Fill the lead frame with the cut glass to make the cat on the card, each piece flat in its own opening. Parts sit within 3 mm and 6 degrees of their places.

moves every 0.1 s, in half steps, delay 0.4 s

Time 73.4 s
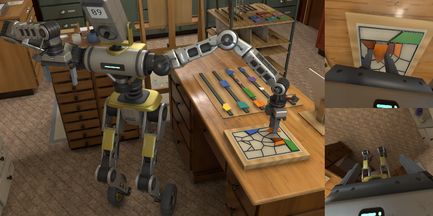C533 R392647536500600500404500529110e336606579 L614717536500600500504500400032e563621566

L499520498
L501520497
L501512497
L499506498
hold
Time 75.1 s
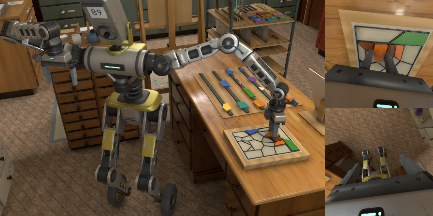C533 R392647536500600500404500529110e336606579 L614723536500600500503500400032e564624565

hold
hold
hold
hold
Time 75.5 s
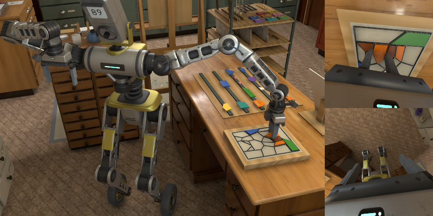C533 R392647536500600500404500529110e336606579 L614724535500600500504500400038e564625565

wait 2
L500486500
L500474504500502500500
L503474526500514500500
L506480550500530500525
L507484577500548500500
L509488599500560500500
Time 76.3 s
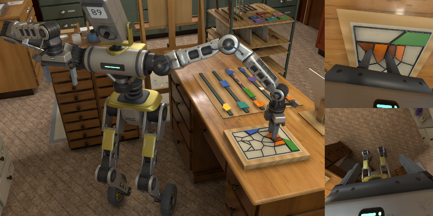C533 R392647536500600500404500529110e336606579 L614722535500600500503500400038e564623565

L510494617500566500500
L512500625501568502500
L512500627501570502500
L512500627500570500500
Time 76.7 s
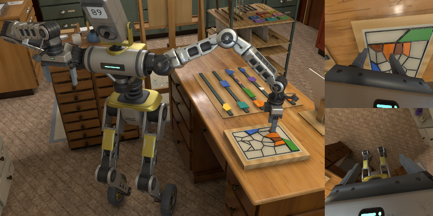C533 R392647536500600500404500529110e336606579 L615718548500600500476500403063e563619576

L512502627500568500500e483528591
L512504625502566499500
L511508614502558499500
L509510599503546501500
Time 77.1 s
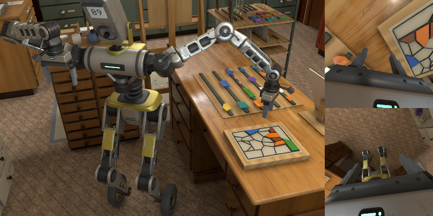C533 R392647536500600500404500529110e336606579 L617717575500600500432500427063e560621595

L505510573501528502500
L504508546500516500500
L501504522
L501502506
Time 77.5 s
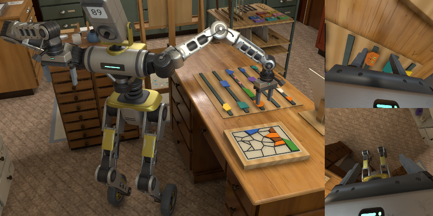C533 R392647536500600500404500529110e335606579 L619719601500600500406500465063e557629610

hold
hold
hold
L497516495500504500500
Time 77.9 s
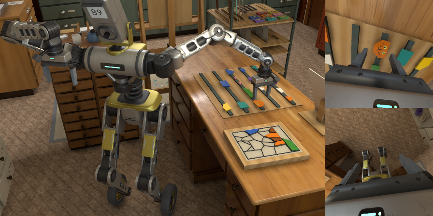C533 R392647536500600500404500529110e335606579 L620720610500600500403500475063e556632613

L493532492500506500500
L494536494500504500500
L497530499
L498518501
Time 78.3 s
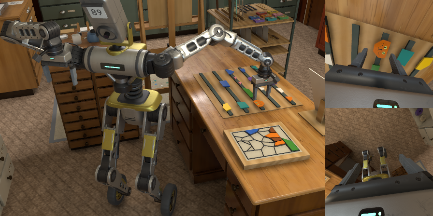C533 R392647536500600500404500529110e336606579 L620721610500600500403500476063e556632613

hold
hold
L500500500500500500480
hold
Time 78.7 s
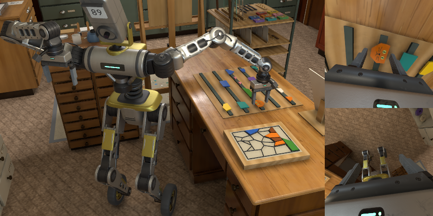C533 R392647536500600500404500529110e336606579 L619728609500600500403500477063e557635613

hold
hold
hold
L500500500500500500496
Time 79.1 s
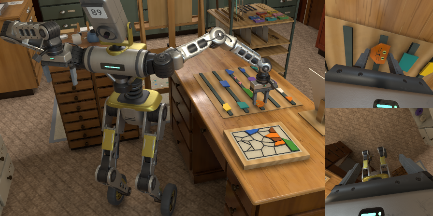C533 R392647536500600500404500529110e336606579 L619728609500600500403500477046e557635613

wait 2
L500484500
L500470496
L493464476
L485466451500502500500
L478470423
L470474400
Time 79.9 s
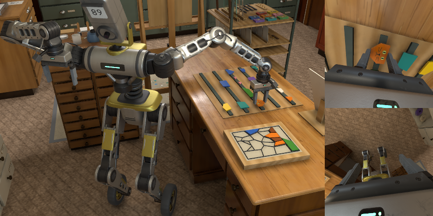C533 R392647536500600500404500529110e336606579 L619725609500600500403500477046e556633613

L465484384
L463494376498502501500
L463500373
L463500373500502500500
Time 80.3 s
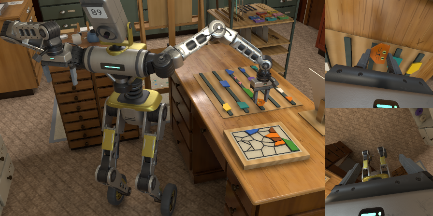C533 R392647536500600500404500529110e336606579 L614718593500600500402500478046e556623607

L463500373e513488435
L462500372e512496437
L462502374498502501500
L463504376
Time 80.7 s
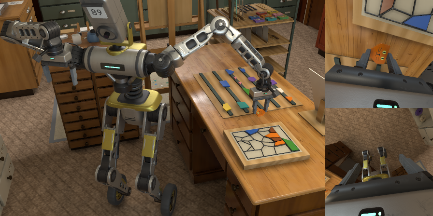C533 R392647536500600500404500529110e336606579 L607717566500600500402500479046e558616593

L466510386
L472516403
L479516429
L487512454
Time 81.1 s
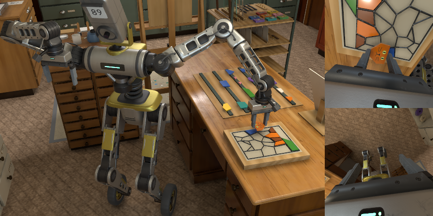C533 R392647536500600500404500529110e336606579 L599718538500600500402500480046e561616579

L494506478
L498502492
hold
L501500502500502500500
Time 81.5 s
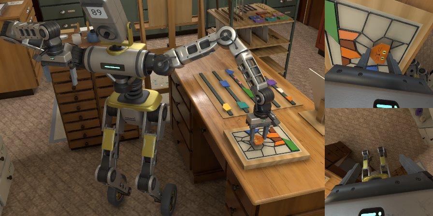C533 R392647536500600500404500529110e336606579 L594721522500600500402500480046e563621569

L501500502
hold
hold
L500504500
L500512500
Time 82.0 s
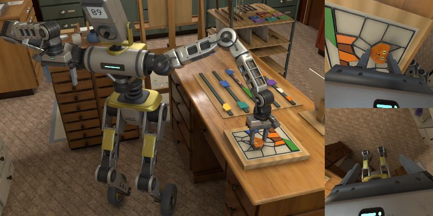C533 R392647536500600500404500529110e335606579 L594721521500600500402500481046e563621568

L498514501
L500512500
L499508498
L499504498500500500510
L500500500500500500505
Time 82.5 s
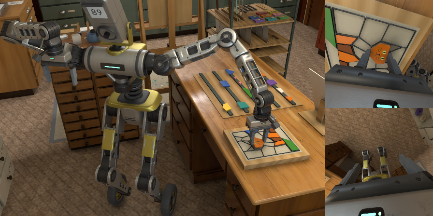C533 R392647536500600500404500529110e335606579 L594723521500600500402500481046e564622568

hold
hold
hold
hold
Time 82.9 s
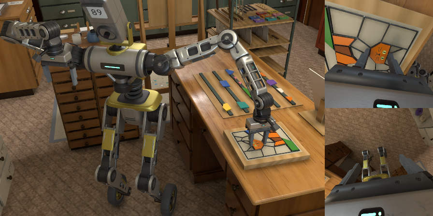C533 R392647536500600500404500529110e336606579 L594724521500600500402500481054e564623567

L500486500
L500474504
L498474524
L496480549500500500504
L493482576
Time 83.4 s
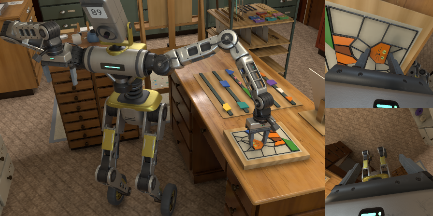C533 R392647536500600500404500529110e336606579 L594723521500600500402500481051e564622568

L493486599
L493492615e478470573
L492498622e476476579
L492500625e472480576
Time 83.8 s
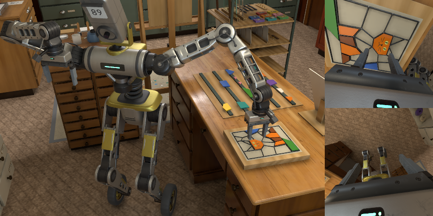C533 R392647536500600500404500529110e336606579 L593718531500600500402500481055e561615575

L493500627e468486576
L493500627e466484561
L489502624e468472525
L471502617501502502500e474456476
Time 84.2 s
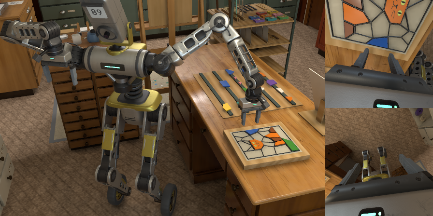C533 R392647536500600500404500529110e336606578 L591717557500600500402500481055e555609591

L452502609e479454452
L445504597502500499500e486468460
L446510578e492484479
L456512556e497496495
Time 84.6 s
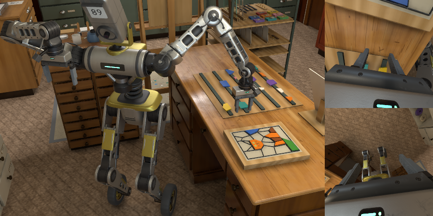C533 R392647536500600500404500529110e336606579 L587718583499600499402499482055e548603597

L470510536e500500500
L484504516e502500499
Le501500497
hold
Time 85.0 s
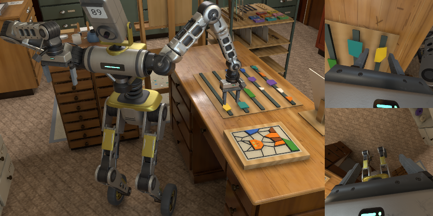C533 R392647536500600500404500529110e336606579 L576719601500600500402500481055e546599592

hold
hold
hold
L500518500500496500500
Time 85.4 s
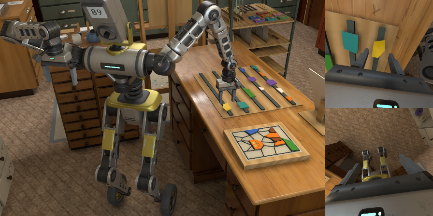C533 R392647536500600500404500529110e336606579 L574720603500600500402500481055e546599592

L500534500500494500500
L500538500500494500500
L501530502
L500518500
hold
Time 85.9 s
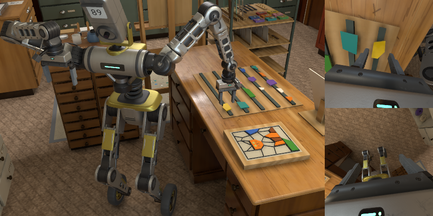C533 R392647536500600500404500529110e336606579 L574724603500600500402500479055e548602593

L500502500
L500500500500500500481
hold
hold
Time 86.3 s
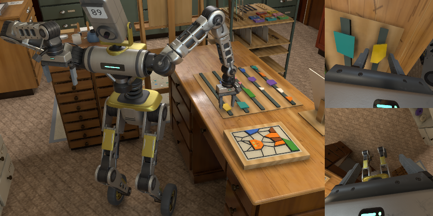C533 R392647536500600500404500529110e336606579 L574728603500600500402500478055e551605594

hold
L500500500500500500496
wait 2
L500484500
L501470497500498500500
L513464483500484500500
L529466462500466500500
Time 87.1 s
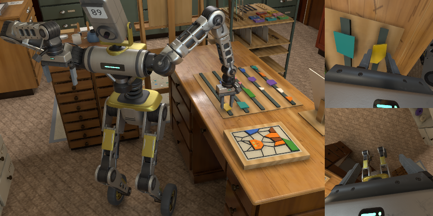C533 R392647536500600500404500529110e336606579 L574728603500600500402500478039e551605594

L545470442500446500500
L554476422500430500500
L554484406500424500500
L547494394499424498500
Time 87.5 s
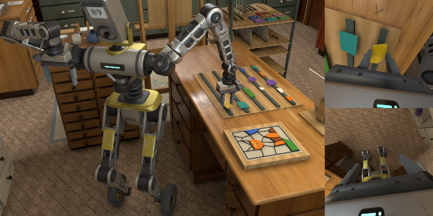C533 R392647536500600500404500529110e336606579 L576722600500600500405500470039e549600588

L526498385499422498500
L503500382499422498500
L486502381499422498500
L478506383498424501500
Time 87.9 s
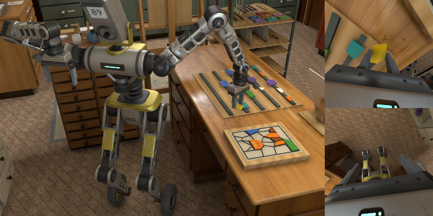C533 R392647536500600500404500529110e336606579 L587717583500600501432500427039e551602566

L471510399498436501500e464514419
L465516416500450500500
L467516443500466500500
L474512467499482498500
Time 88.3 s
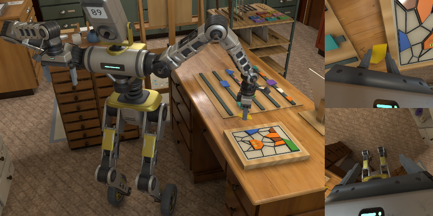C533 R392647536500600500404500529110e336606579 L588717557500600500484501401039e546604545

L485506486497492499500
L494500494498498501500
hold
hold
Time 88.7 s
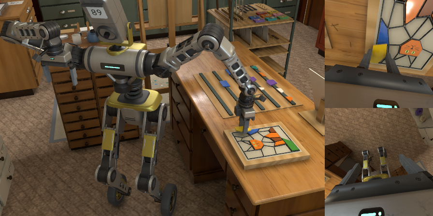C533 R392647536500600500404500529110e336606579 L581721541500600501517501401039e540606535

hold
hold
hold
L502506499
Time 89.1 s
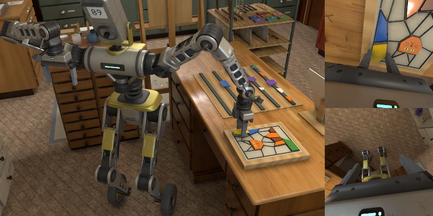C533 R392647536500600500404500529110e336606579 L580721540500600500519500402039e540606535

L502514499
L503516501
L500514500
L500508500
L500502500500500500510
L500500500500500500506
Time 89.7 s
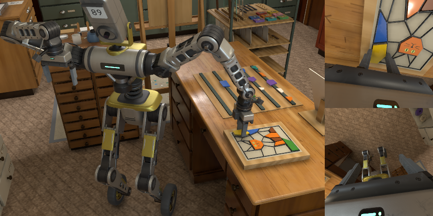C533 R392647536500600500404500529110e336606579 L580723540500600500519500402039e542607535

hold
L500500500
hold
hold
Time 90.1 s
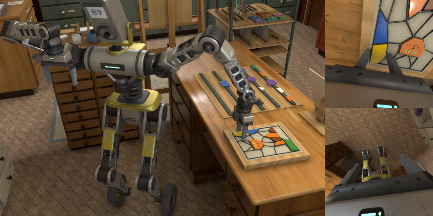C533 R392647536500600500404500529110e336606579 L580724540500600500519500402045e542608535

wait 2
L500488500
L502474503500502500500
L516472516500516500500
L530478536500534500517
L536484562500556500500
L534486587500572500500
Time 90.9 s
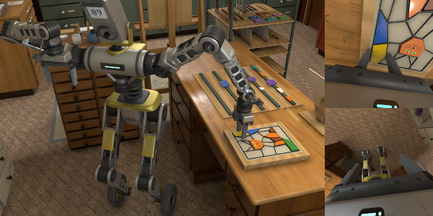C533 R392647536500600500404500529110e336606579 L580723540500600500519500402045e541606535

L526492605500578500500
L522498614502580499500
L520500618502580499500e528498588
L520500618500580500500
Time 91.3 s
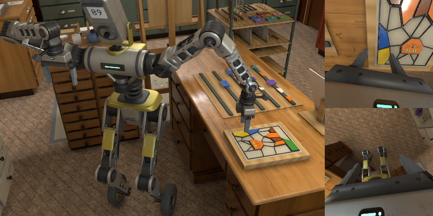C533 R392647536500600500404500529110e336606579 L586718550500600500487500401062e546604546

L521500620500580500500
L522502617502578499500
L520508606502566499500
L517512592503552501500
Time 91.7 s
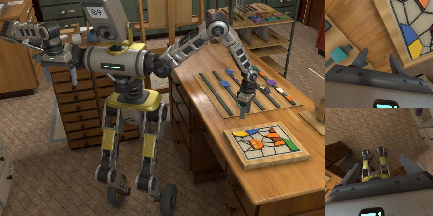C533 R392647536500600500404500529110e336606579 L591717575500600500434500425062e552603567

L511510567503534501500
L509508543500518500500
L505504520
hold
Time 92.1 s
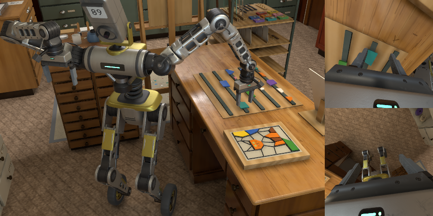C533 R392647536500600500404500529110e335606579 L595719599500600500405500469062e554607587

L502500499502500499500
hold
L500500500
hold
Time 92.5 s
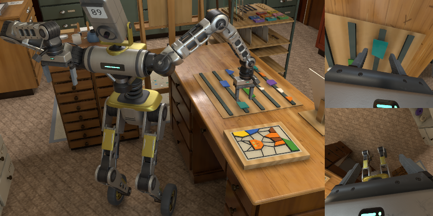C533 R392647536500600500404500529110e335606579 L596720607500600500402500482062e554609592

hold
L499516498500502500500
L498532497
L501536497
L500530500
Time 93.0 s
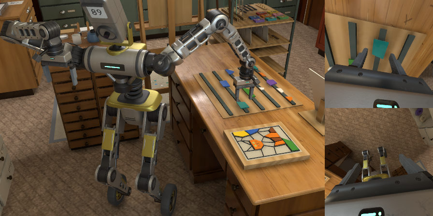C533 R392647536500600500404500529110e335606579 L597720607500600500402500482062e554608591

L500518500
L500506500
hold
L500500500500502500480
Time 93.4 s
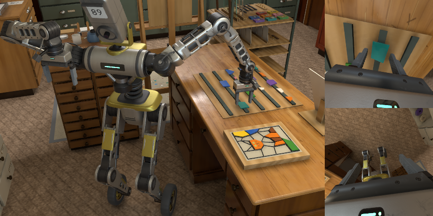C533 R392647536500600500404500529110e335606579 L596727607500600500402500483062e557613592

L500500500
L500500500500500500500
hold
hold
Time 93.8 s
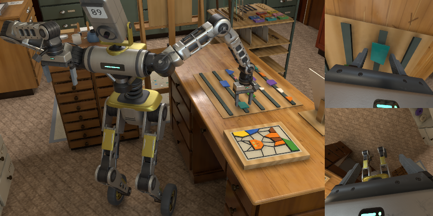C533 R392647536500600500404500529110e335606579 L596728606500600500401500483047e557614592

hold
L500486500
L500472496500498500500
L503464477500488500500
L511466455500474500500
L518470427500460500500
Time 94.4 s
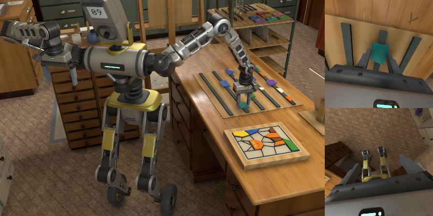C533 R392647536500600500404500529110e335606579 L596727606500600500401500483045e557613592

L520476407500448500500e503490413
L521486393500442500500e502498404
L523494385497442499500e501508409
L526498381497442499500e499514415
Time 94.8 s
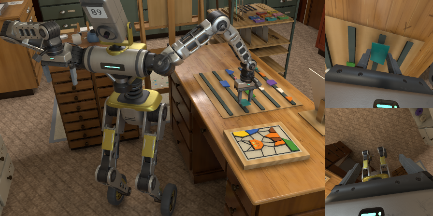C533 R392647536500600500404500529110e335606579 L598720600500600501405500470045e556608583

L526500381500442500500
L526500381500442500500
L526500381499442498500
L527500383499442498500
